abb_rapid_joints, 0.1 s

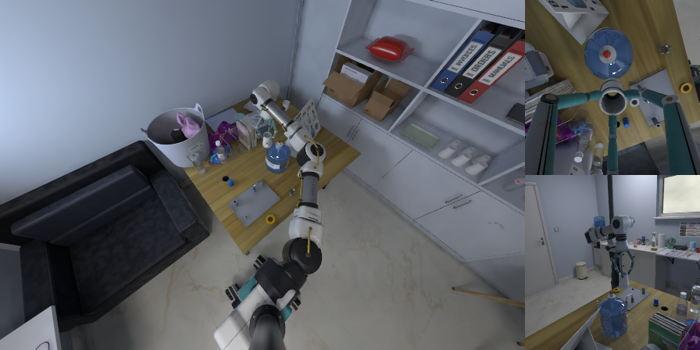R joints 103 59 -83 61 87 -107 -118, 601 -606 353, 0 0 -100, -50 86 0, 43, tips 0 -27 198, 24 15 199, -24 15 199. Torso joints 360. Base. Head -43 57. Camera 57 -59 1122, 39 -36 -85, -68 -73 0
MoveAbsJ [103.0,58.8,-83.0,61.1,87.0,-106.8,-118.0], vmax, fine, tool0;
g_MoveTo 43.0;
Set_thumb [0.0,-26.8,197.7];
Set_index [24.3,14.9,198.9];
Set_middle [-24.4,14.6,198.7];
Set_torso [360.2];
Set_base [0.0,0.0,0.0];
Set_head [-43.0,57.4];

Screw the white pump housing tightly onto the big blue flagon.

MoveAbsJ [105.7,58.8,-83.1,52.0,83.3,-108.6,-136.8], vmax, fine, tool0;
g_MoveTo 28.3;
Set_thumb [0.0,-3.2,190.2];
Set_index [-8.8,-5.8,184.9];
Set_middle [8.2,-4.6,185.9];
